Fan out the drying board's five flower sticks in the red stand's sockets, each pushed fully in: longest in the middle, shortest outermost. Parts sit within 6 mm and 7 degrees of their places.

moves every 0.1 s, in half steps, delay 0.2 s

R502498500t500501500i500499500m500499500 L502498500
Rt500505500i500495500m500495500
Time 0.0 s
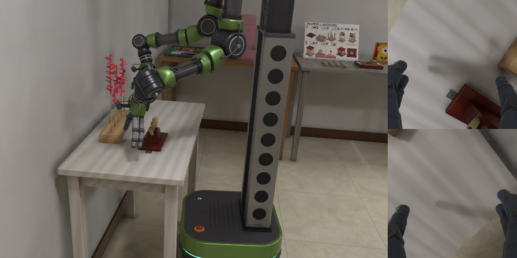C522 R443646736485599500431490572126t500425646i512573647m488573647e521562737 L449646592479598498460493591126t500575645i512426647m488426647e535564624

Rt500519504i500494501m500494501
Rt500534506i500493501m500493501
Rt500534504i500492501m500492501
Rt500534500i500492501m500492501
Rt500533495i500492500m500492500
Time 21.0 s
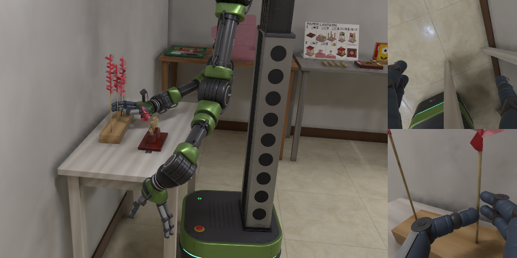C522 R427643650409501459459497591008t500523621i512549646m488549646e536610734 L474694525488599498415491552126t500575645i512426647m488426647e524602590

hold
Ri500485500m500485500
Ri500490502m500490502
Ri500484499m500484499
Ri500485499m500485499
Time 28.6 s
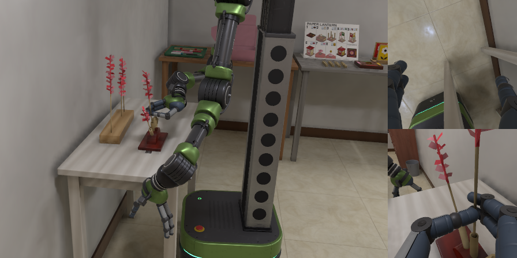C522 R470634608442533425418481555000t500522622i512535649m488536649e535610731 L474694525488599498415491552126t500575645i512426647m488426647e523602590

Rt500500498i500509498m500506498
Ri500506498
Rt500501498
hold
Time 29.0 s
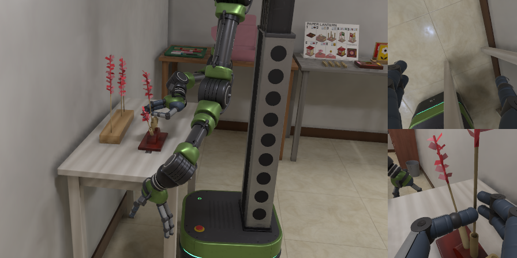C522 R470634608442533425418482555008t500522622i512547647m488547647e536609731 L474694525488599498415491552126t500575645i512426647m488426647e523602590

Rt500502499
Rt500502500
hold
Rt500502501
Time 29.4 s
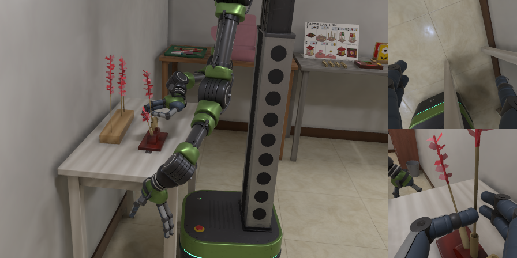C522 R470634607442533425418482555009t500523621i512550646m488548646e536609731 L474694525488599498415491552126t500575645i512426647m488426647e524602590

Rt500501500
hold
R506496511t500500499
R519490525t500499498
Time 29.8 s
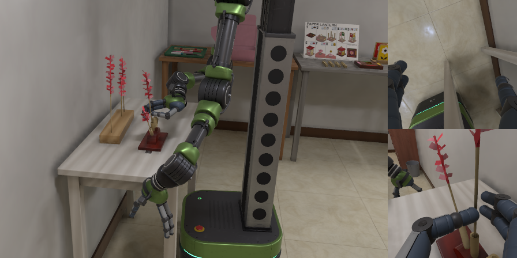C522 R470634607442533425418482555008t500523623i512550646m488548646e536609731 L474694525488599498415491552126t500575645i512426647m488426647e524602590

R524484540498500500500t500499497
R523482548t500499498
R497486550492502501500t500500501m500501500
R465492547488502502500i500500501
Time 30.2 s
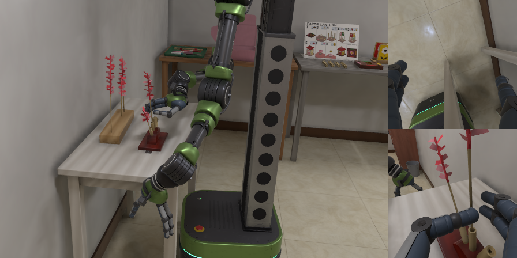C522 R473632612442532425418482555009t500523620i512550646m488548646e539610736 L474694525488599498415491552126t500575645i512426647m488426647e523602590

R426502548479504503500
R400508548475504502500
R386516548471506504500
R380524549471506504500
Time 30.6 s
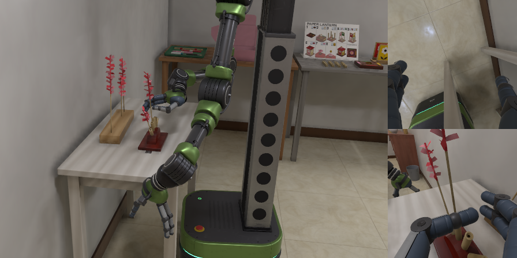C522 R466631620441526423419486557009t500523622i512550646m488549646e540610737 L474694525488599498415491552126t500575645i512426647m488426647e523602590

R386536544471508506500
R398544535471508506500
R420548522473510506500
R444544512479510505500
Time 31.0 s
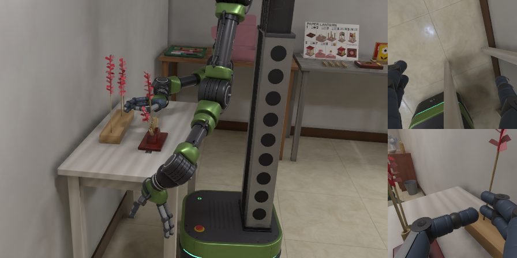C522 R446636627438511422421494561009t500523622i512550647m488549646e532609731 L474694525488599498415491552126t500575645i512426647m488426647e524602590

R469532505487508504500
hold
hold
hold
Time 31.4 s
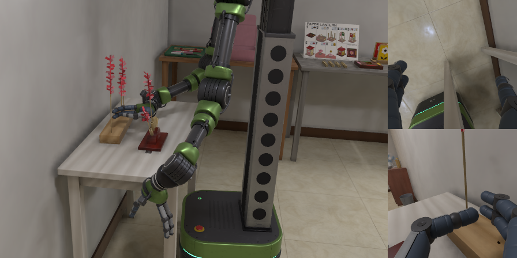C522 R436643629435500424424500565009t500523622i512550647m488549646e525608726 L474694525488599498415491552126t500575645i512426647m488426647e524602590

hold
hold
R502500500
hold
R502500498
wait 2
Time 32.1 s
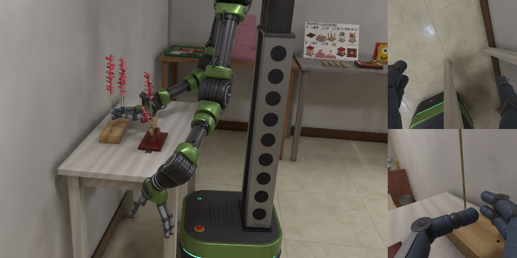C522 R436643629434500425425500566009t500523622i512550647m488549646e525608726 L474694525488599498415491552126t500575645i512426647m488426647e524602590

hold
R502498500
R498498490500498502500
R493498477
R487498468501498504500
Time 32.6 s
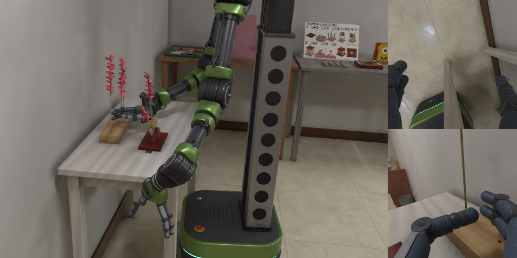C522 R436643628434500425425500566009t500523622i512550647m488549646e525608726 L474694525488599498415491552126t500575645i512426647m488426647e524602590

R483498465
R481498467
R480496471502500502500
R481498475
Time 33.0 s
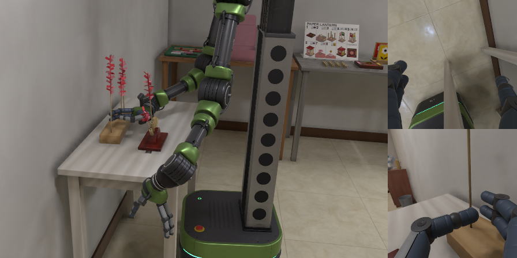C522 R433643623435499424424498565009t500523622i512550647m488549646e520607722 L474694525488599498415491552126t500575645i512426647m488426647e524602590

R485498480
R490498486
hold
hold
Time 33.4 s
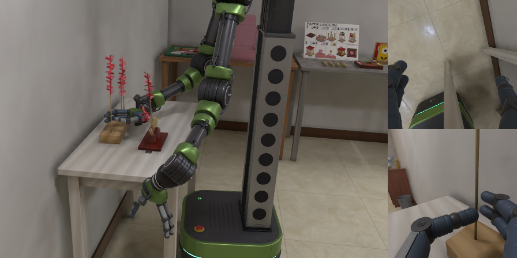C522 R430643618435499424424497565009t500523622i512550647m488549646e515605718 L474694525488599498415491552126t500575645i512426647m488426647e524602590

hold
Ri500491500m500491500
Ri500485501m500486501
Ri500484500m500483499
Ri500484499m500485499
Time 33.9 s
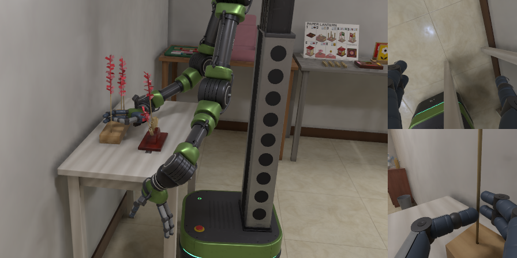C522 R430643618435500424424497565005t500523622i512546647m488545646e515605718 L474694525488599498415491552126t500575645i512426647m488426647e524602590

Ri500485498m500486498
Ri500486498m500488499
Ri500487498m500488499
Ri500487498m500488499
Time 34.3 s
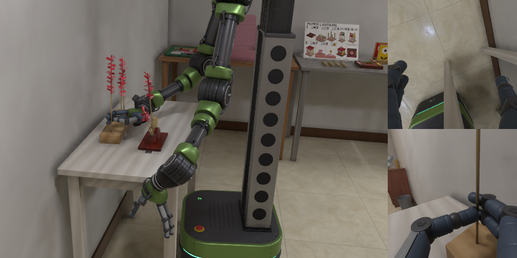C522 R430643618435500424424497565000t500523622i512527646m488528646e515605718 L474694525488599498415491552126t500575645i512426647m488426647e524602590

Ri500487497m500488498
Ri500486496m500488497
Rt500502499
Rt500504498
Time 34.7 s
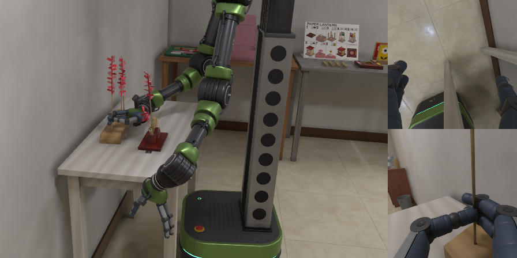C522 R430643618435500424424497565000t500521622i512521646m488522646e515605718 L474694525488599498415491552126t500575645i512426647m488426647e524602590

Rt500505498
hold
R500492502
R502482502
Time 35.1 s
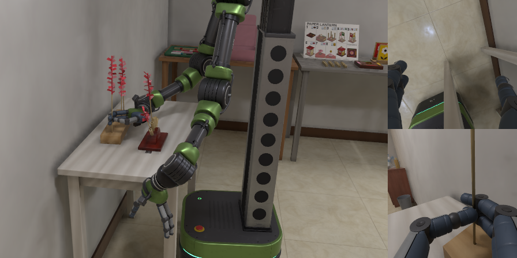C522 R430643618435500424424497565000t500522622i512521645m488521646e515605718 L474694525488599498415491552126t500575645i512426647m488426647e524602590

R502468502t500501499
R502458500
R502454500
R502458500t500503499
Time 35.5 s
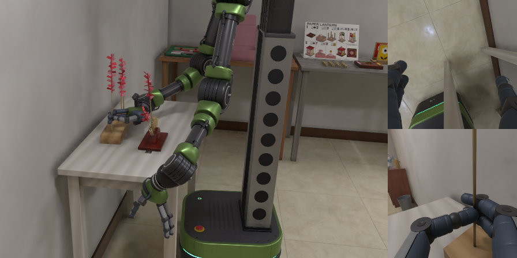C522 R430640618435500424424497565000t500522622i512521645m488521646e517606719 L474694525488599498415491552126t500575645i512426647m488426647e524602590

R502466500t500504499
Rt500505498
hold
R504498503
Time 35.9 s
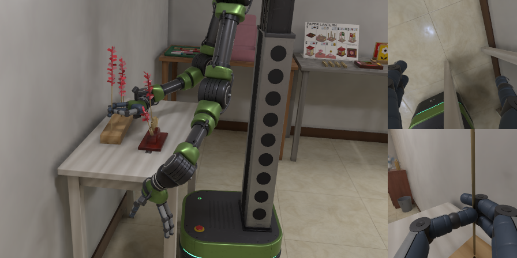C522 R430634618435500424424497565000t500522622i512520645m488521646e519606721 L474694525488599498415491552126t500575645i512426647m488426647e524602590

hold
hold
R516490502
R532482503
R556468504498500498500
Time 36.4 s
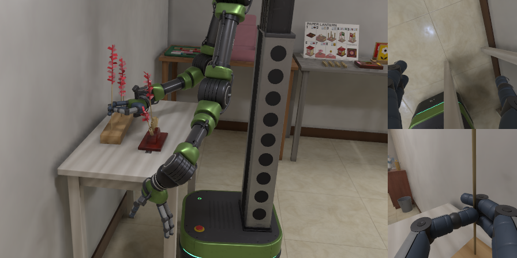C522 R430633618435500424424497565000t500522622i512521645m488522646e519607721 L474694525488599498415491552126t500575645i512426647m488426647e524602590

R574458503
R590450505
R600444505498500498500
R604442505
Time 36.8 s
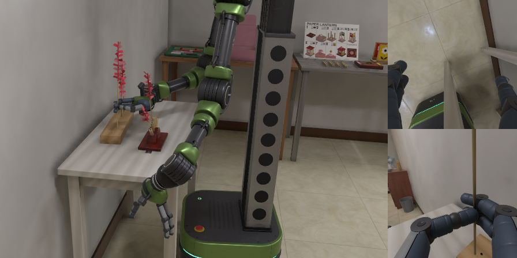C522 R439628618435500424424498565000t500522622i512521645m488522646e529609727 L474694525488599498415491552126t500575645i512426647m488426647e524602590

R604442505496500497500
R602448507
R594456506496500497500
R580468506
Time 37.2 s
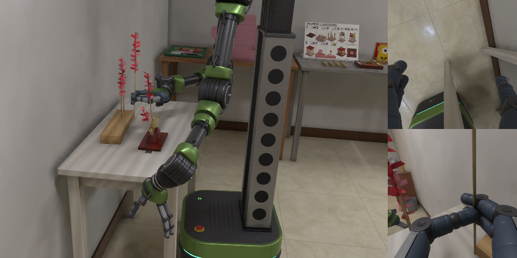C522 R457619619435501424424500565000t500522622i512521645m488522646e539610736 L474694525488599498415491552126t500575645i512426647m488426647e524602590

R562480505
R538490504
hold
R506498501
